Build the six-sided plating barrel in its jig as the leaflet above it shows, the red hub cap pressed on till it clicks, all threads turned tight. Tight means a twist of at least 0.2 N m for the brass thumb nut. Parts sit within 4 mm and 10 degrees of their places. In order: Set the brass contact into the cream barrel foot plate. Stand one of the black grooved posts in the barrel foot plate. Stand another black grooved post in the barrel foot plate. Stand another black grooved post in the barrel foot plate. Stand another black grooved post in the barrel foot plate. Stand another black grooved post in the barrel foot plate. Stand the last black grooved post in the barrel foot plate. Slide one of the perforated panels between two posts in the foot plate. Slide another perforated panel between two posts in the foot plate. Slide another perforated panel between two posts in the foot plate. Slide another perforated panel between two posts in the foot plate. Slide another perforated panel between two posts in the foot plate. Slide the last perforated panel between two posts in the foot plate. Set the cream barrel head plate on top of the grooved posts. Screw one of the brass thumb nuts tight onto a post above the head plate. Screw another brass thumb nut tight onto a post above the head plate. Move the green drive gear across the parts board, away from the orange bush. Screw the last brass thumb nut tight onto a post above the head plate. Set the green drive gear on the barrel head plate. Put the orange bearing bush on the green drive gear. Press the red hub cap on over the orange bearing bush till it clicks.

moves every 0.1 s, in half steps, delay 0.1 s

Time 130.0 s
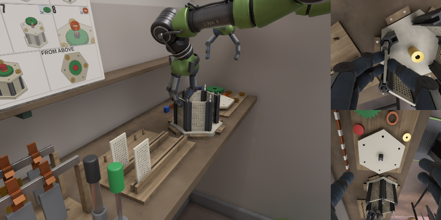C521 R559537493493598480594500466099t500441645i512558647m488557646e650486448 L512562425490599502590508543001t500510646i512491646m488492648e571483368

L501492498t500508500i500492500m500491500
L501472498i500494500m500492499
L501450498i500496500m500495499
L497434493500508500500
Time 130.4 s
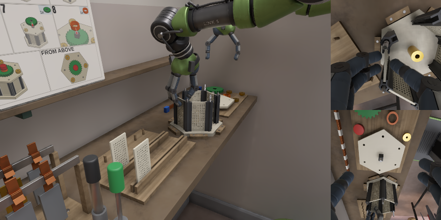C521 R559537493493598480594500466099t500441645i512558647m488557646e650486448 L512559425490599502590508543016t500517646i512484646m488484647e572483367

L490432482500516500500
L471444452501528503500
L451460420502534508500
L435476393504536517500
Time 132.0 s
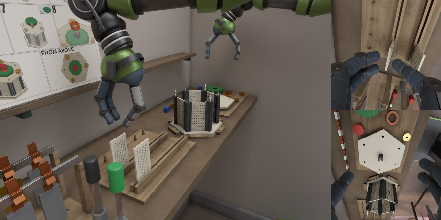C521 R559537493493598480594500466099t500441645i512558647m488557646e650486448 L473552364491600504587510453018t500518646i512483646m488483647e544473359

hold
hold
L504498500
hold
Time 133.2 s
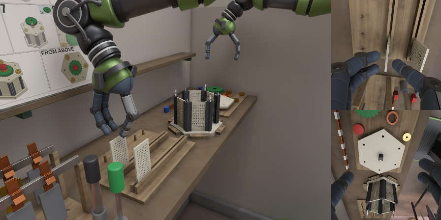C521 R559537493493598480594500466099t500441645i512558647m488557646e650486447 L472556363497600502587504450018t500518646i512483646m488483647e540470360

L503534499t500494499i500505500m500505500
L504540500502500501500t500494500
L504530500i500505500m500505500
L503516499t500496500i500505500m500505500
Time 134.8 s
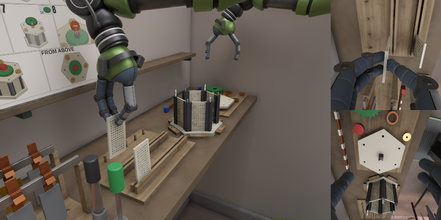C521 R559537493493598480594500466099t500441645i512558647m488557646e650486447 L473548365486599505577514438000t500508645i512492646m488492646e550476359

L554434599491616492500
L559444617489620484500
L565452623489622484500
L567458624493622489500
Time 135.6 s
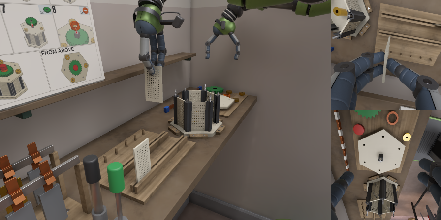C521 R560537493493598480594500466099t500441645i512558647m488557646e650486448 L495528406504600505441506419000t500508645i512492646m488492646e572483367

L565462618501626498500
L564464617503626499500
L561472614503626499500
L558492604501626498500
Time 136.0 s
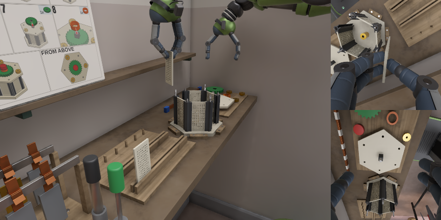C521 R559538493493598480594500466099t500441645i512558647m488557646e650486448 L504523424506600501404506473000t500508645i512492646m488492646e577484368

L550514590501622498500
L536544563501602498500
L520562536504578498500
L508566514504546498500
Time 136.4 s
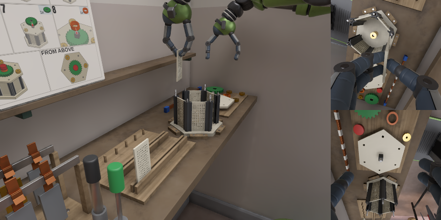C521 R560537493493598480594500466099t500441645i512558647m488557646e650486448 L512528440506600496411507545000t500508645i512492646m488492646e579484368

L503556502
L501536498
hold
hold
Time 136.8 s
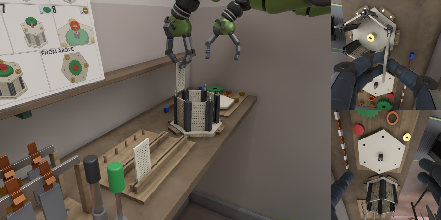C521 R559537493493598480594500466099t500441645i512558647m488557646e650486448 L512535440506600496416507553000t500508645i512492646m488492646e580484367

hold
hold
hold
L502500497
hold
hold
L502498497
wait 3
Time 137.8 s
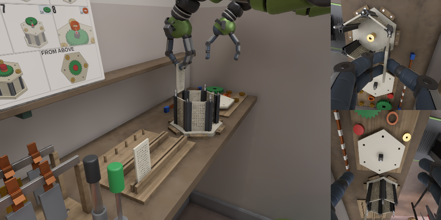C521 R559537493493598480594500466099t500441645i512558647m488557646e650486448 L513536440507600496416507553000t500508645i512492646m488492646e580484367

L501500498498500499500
L501504498497502498500
L501508498
L501510498
L501510498
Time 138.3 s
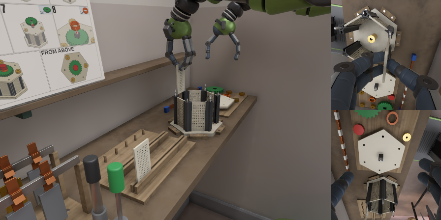C521 R559537493493598480594500466099t500441645i512558647m488557646e650486448 L513537440508600495416509554000t500508645i512492646m488492646e580484368

L501510498
hold
hold
hold
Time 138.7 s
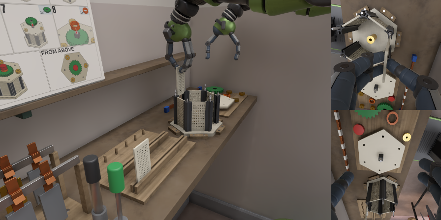C521 R559537493493598480594500466099t500441645i512558647m488557646e650486448 L513538440508600495416509554000t500508645i512492646m488492646e580484368

hold
L501528498
L501556498
L501578498
L501584498502500501500
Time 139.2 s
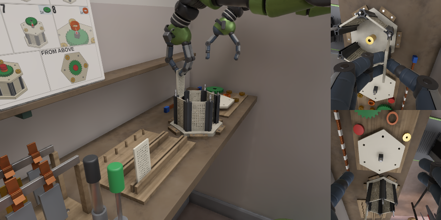C521 R560537493493598480594500466099t500441645i512558647m488557646e650486448 L513543440508600495416509554000t500508645i512492646m488492646e580484368

L501584498
L501580498
L501558498
L503536499
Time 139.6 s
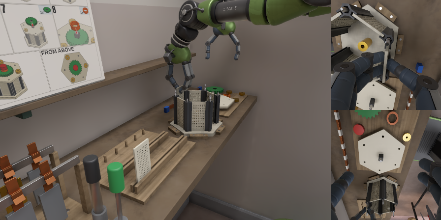C521 R559537493493598480594500466099t500441645i512558647m488557646e650486448 L512559440507600495416509554000t500508645i512492646m488492646e578484369

hold
hold
L501500498
hold
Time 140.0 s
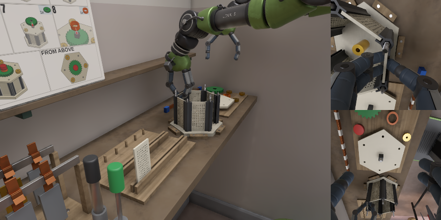C521 R560537493493598480594500466099t500441645i512558647m488557646e650486448 L513562440507600495416509554000t500508645i512492646m488492646e578484369

hold
L501500498t500494497i500505498m500505498
L501502498t500498499i500502499m500502499
L501500498t500501500i500499500m500499500
Lt500502500i500498500m500498500
L501498498t500503500i500497500m500497500
L501492498t500504500i500496500m500496500
L501470498t500508500i500493500m500494500
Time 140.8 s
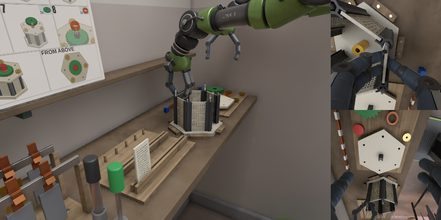C521 R559538493493598480594500466099t500441645i512558647m488557646e650486448 L512562440507600495416509554006t500512645i512489646m488489646e578484369

L501446498i500495500
L502426497500492500500m500496500
L499418490503478499500
L491424461504444498500
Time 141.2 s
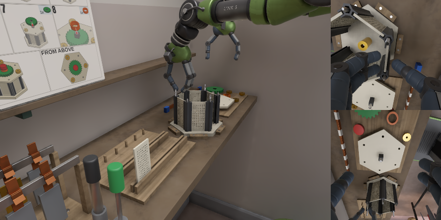C521 R559537493493598480594500466099t500441645i512558647m488557646e650486448 L512553440507600496415508552017t500518645i512484646m488484646e579484368

L481438429508410498500
L469460398511384497500i500499500
L464480381512374500500
L461494370511372502500
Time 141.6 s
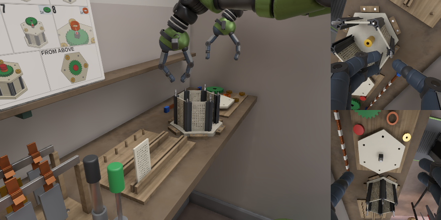C521 R560538493493598480594500466099t500441645i512558647m488557646e650486448 L509543428509599506400508502018t500518645i512483646m488483646e582485363

L461502365508372503500
L461504365506372506500
L461506365505370508500
L462506368504370509500
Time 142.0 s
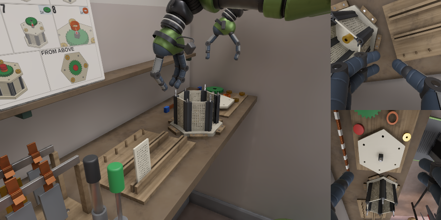C521 R559537493493598480594500466099t500441645i512558647m488557646e650486448 L501543402496599515434509425018t500518645i512483646m488483646e586486358

L462504368504370509500
L463506371501372510500
L463506371499372509500
L463508374496372510500
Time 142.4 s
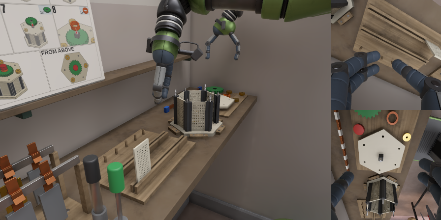C521 R559537493493598480594500466099t500441645i512558647m488557646e650486448 L495544382482598510495509401018t500518645i512483646m488483646e584486357

L463514378495372508500
L465528389494374510500
L471542407494382510500
L483550437492414505500
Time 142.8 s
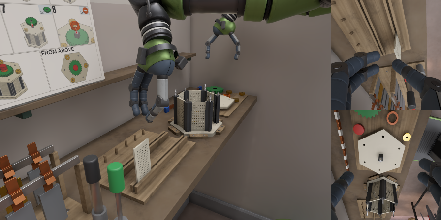C521 R559537493493598480594500466099t500441645i512558647m488557646e650486448 L488548362476597491565509425018t500518645i512483646m488483646e575484358

L492546467494448501500
L500532488497476498500
hold
L503502499500498500500
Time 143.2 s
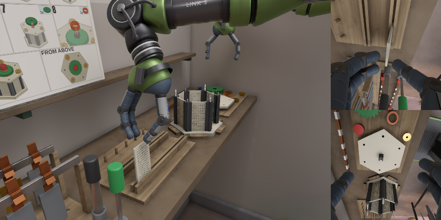C521 R559537493493598480594500466099t500441645i512558647m488557646e650486448 L486555355480596481586508449018t500518645i512483646m488483646e566482358

hold
hold
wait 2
L501500503
hold
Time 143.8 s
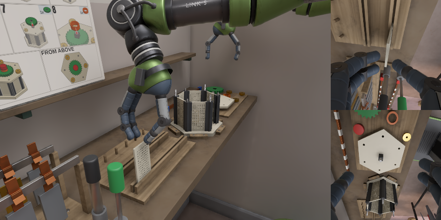C521 R559537493493598480594500466099t500441645i512558647m488557646e650486448 L486555355480596481586508449018t500518645i512483646m488483646e566482358

hold
hold
L503518499499498497500t500497500i500503500m500504500
L503536499497498493500t500496500i500504500
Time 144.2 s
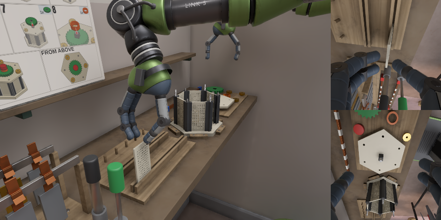C521 R559537493493598480594500466099t500441645i512558647m488557646e650486448 L486556356480596481586508449018t500518645i512483646m488483646e566482359

L503540499t500496500m500505500
L500530500t500496500i500504500m500505500
Lt500496500i500504500m500505500
L503506499t500496500i500504500m500505500
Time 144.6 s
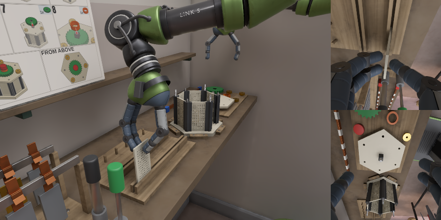C521 R559538493493598480594500466099t500441645i512558647m488557646e650486448 L486562356483596479586504449007t500513645i512488646m488490647e561481359

Lt500496500i500504500m500505500
Lt500496500i500504500m500505500
Lt500501500i500504500m500500499
L500494500t500501500i500505500m500500499
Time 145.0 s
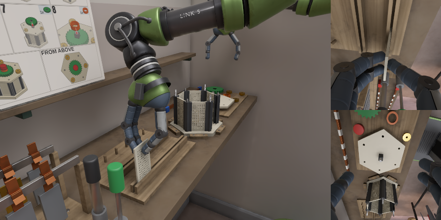C521 R559537493493598480594500466099t500441645i512558647m488557646e650486448 L486562356483596479586505449001t500510646i512492647m488492647e561481359

L500476500t500496499i500501500m500503499
L500452500502500501500t500492497i500502498m500506498
L503434499504506509500t500489495i500504497m500508497
L509424501504516517500t500491496
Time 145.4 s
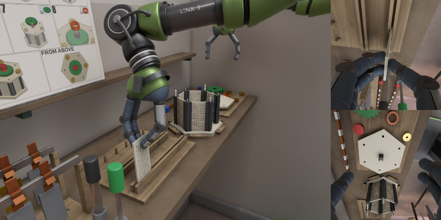C521 R559538493493598480594500466099t500441645i512558647m488557646e650486448 L486558356482596480586505449000t500510645i512492647m488493647e562481359

L523420516500542514500i500506497
L538418538497570505500
L557424568494596494500m500508497
L573434590494610487500
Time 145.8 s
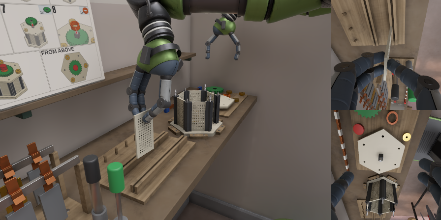C521 R560537493493598480594500466099t500441645i512558647m488557646e650486448 L490544360471595487568511428000t500509645i512492646m488493646e575485357

L584446604493620489500
L587454606496624495500
L586458603498626499500
L585458602500628500500
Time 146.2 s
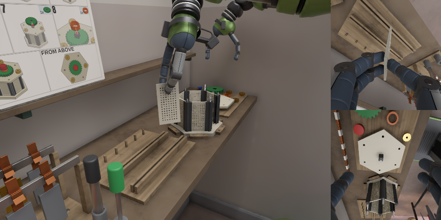C521 R559538493493598480594500466099t500441645i512558647m488557646e650486448 L505534380474596507495505400000t500509645i512492646m488493646e595486351

L583458601503628499500
L580460602503628499500
L579460604503628499500
L578462602503628499500
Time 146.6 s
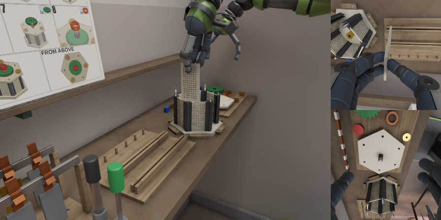C521 R560537493493598480594500466099t500441645i512558647m488557646e650486448 L518527396485597521434506425000t500509645i512492646m488493646e603485344

L576466601503628499500
L574474598501626498500
L568494592502626497500
L558516581502624497500
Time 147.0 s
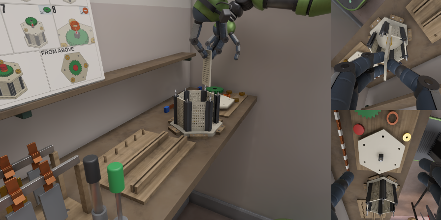C521 R559537493493598480594500466099t500441645i512558647m488557646e650486448 L531522414504597525401506492000t500509645i512492646m488493646e605484340

L540544558504602498500
L523562535504576498500
L509566515504542498500
L504556505503520499500
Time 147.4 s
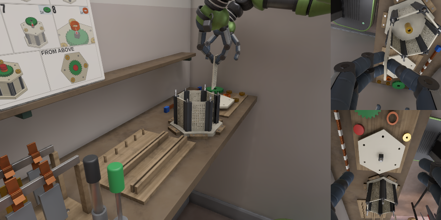C521 R559538493493598480594500466099t500441645i512558647m488557646e650486448 L538530423519597518413508548000t500509645i512492646m488493646e602485342

L503536499
hold
L501504498
hold
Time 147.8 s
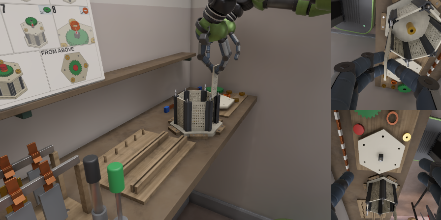C521 R560537493493598480594500466099t500441645i512558647m488557646e650486448 L538536424520596518415507553000t500509645i512492646m488493646e603485342

hold
L499502497503504495500
L500502496507508493500
L500502496
L501502498505504496500
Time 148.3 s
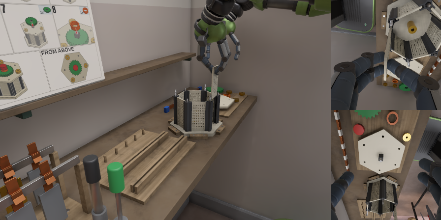C521 R559537493493598480594500466099t500441645i512558647m488557646e650486448 L538536423523595520417509556000t500509645i512492646m488493646e603485343

L501506498
L501508498
L501510498t500493497i500505498m500509496
L501510498
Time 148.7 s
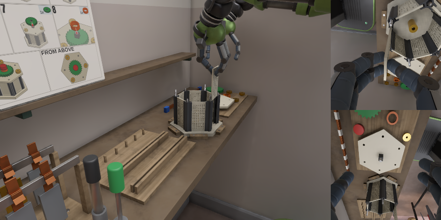C521 R559537493493598480594500466099t500441645i512558647m488557646e650486448 L538537423524595521418509556000t500509645i512492646m488493646e603485343

hold
hold
hold
L503528499499502502500
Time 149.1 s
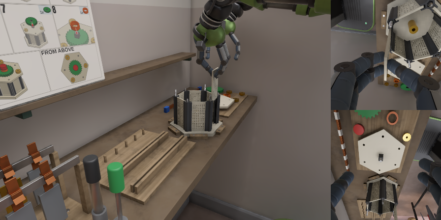C521 R559537493493598480594500466099t500441645i512558647m488557646e650486448 L538538423524595521418509556000t500509645i512492646m488494646e603485343

L503556499500504504500
L503580499
L503584499
L503586499499500502500
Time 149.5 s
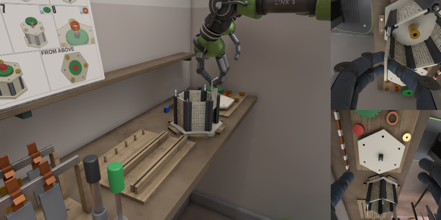C521 R559537493493598480594500466099t500441645i512558647m488557646e650486448 L538550423523595520419508558000t500509645i512492646m488494646e602485344

L503580499
L501560498
L501536498
hold
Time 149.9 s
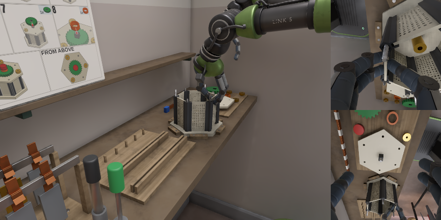C521 R559537493493598480594500466099t500441645i512558647m488557646e650486448 L538561423523595519419508557000t500509645i512492646m488494646e601485345

hold
hold
hold
hold
R498494496503480499500t500509500i500492500m500491500 L501502498t500496499i500503499m500504498
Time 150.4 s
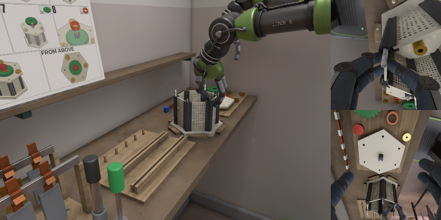C521 R560537493493598480594500466099t500441645i512558647m488557646e650486448 L538562423523595520418508557000t500509645i512492646m488494646e601485345

R495492492504460498500t500513500i500488500m500487500 Lt500501500i500501500m500501500
R493492489507444497500t500513500i500488500m500487500 Lt500502500i500498500m500498500
R492498486507436497500t500512500i500488500m500487500 L501500498t500503500i500497500m500497500
R489506484507430497500t500512500i500488500m500488500 L501498498t500503500i500496500m500496500
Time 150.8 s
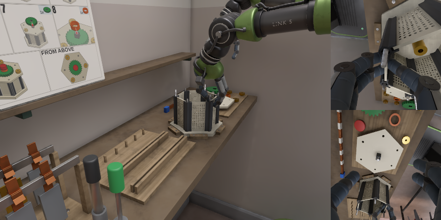C521 R559537492499598482599499489075t500453645i512546647m488545646e646485450 L538562423523595520418508557002t500511645i512491646m488492646e601485345

R488516481507426497500t500512500i500488500m500488500 L501490498t500508500i500492500m500491500
R485524479507426500500t500512500i500488500m500488500 L503470499t500515500i500484500m500483500
R486530477506424501500t500512500i500488500m500488500 L501448498500496500500t500522500i500477500m500476500
R485532474506424501500t500504500i500496500m500497500 L499436497500478500500t500526500i500473500m500473500
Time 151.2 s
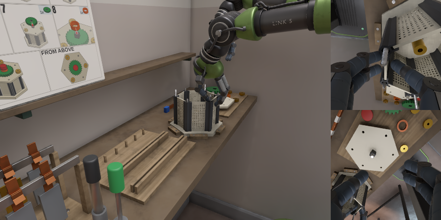C521 R557539490507599487596497527050t500466645i512534647m488533646e642484453 L538561423523595519418508557018t500519645i512483646m488484646e601485345

R487534475508426503500t500504499i500497499m500497499 L498436492500454500500t500527500i500472500m500472500
R487536475508428503500t500503500i500497500m500497500 L491450485500426500500t500525500i500474500m500474500
R486536477507430504500t500504500i500495500m500496500 L483462478499404502500m500482500
R488536478505430503500 L477472472499386502500
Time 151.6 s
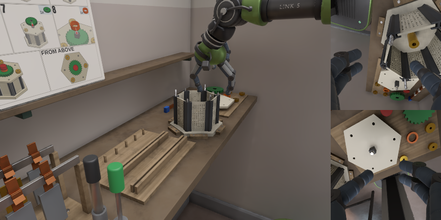C521 R554545486510599495575496566037t500473645i512528646m488527646e636483455 L537550422518595524408508537081t500550646i512451647m488452647e604485341

R488538478504428505500t500502500i500498500 L471474470498378503500
R488542478506426506500i500499500 L465478469498374503500
R488542478506424506500t500503500i500498500m500498500 L462480467498372503500
R490544482505424508500t500500501i500499500m500499500 L462482467496370502500
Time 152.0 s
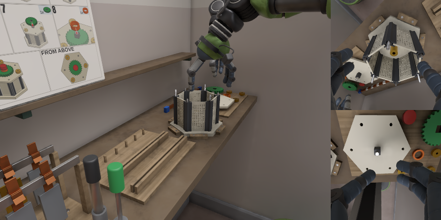C521 R552552482508600502540495592031t500476645i512524646m488524646e630481457 L532546417498596528405507469099t500559646i512442647m488443647e603484339

R492544483503424507500 L463484465497370501500
R496544488503434507500t500499500 L463484465496372500500
R496540491501446506500 L461486464498372499500
R499534494501462506500 L459486460512376503500
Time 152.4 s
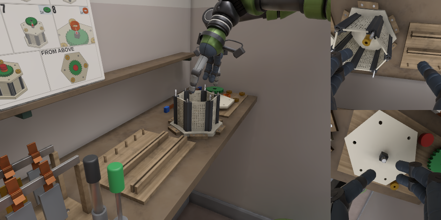C521 R550560479502600507496493600030t500476646i512523646m488523646e624479458 L525543411478596518454506411099t500559646i512442647m488443647e597486347

R500530496501476503500 L458486457529382514500
R502520497 L459486456542384519500
R502510497500494500500 L461486457547384520500
L464488459548384513500
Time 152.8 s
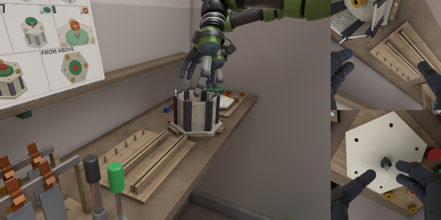C521 R549566479499600507479492597030t500476645i512523646m488523646e620477459 L517541404463592510524519405099t500559646i512442647m488443647e593486352

R503500499 L465488462547384508500
L466488467545382500500
L464488471544380494500
L464488471540380485500
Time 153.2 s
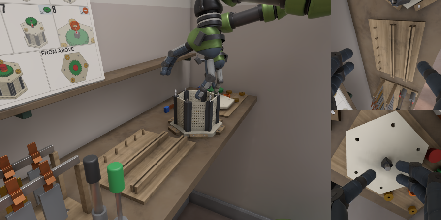C521 R549567479499600507477492597030t500476645i512523646m488523646e620477459 L510539397452588505575544451099t500559646i512442647m488443647e594486352

L465488469536380480500
L463486468532380471500
L462486467527382465500
L458486465520384456500
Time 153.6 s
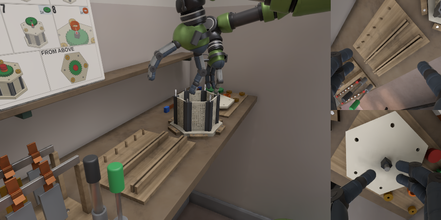C521 R549567479499600507478493597030t500476645i512523646m488523646e620477459 L503537391466594492588535533099t500559646i512442647m488443647e584486356

L456486461516386448500
L451486458509390444500
L449488457503392443500
L454490457503388457500
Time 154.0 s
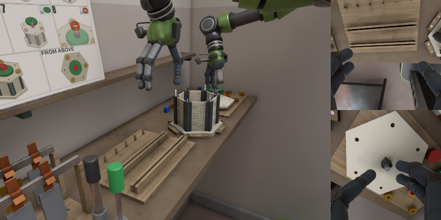C521 R549567479499600507478493597030t500476645i512523646m488523646e620477459 L497535385498599489558510581099t500559646i512442647m488443647e572484358

L460492459505380477500
L468498461504376493500
L473504464502374501500
L479512473501380503500
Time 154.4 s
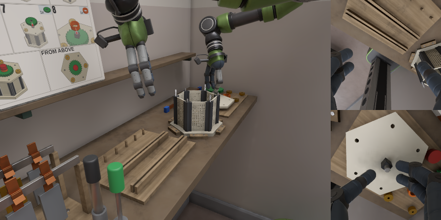C521 R549567479499600507477493597030t500476645i512523646m488523646e620477459 L489534378522597501493501600099t500559646i512442647m488443647e565482355

L484520481500388504500
L490518489500420504500
hold
L501502498499486502500
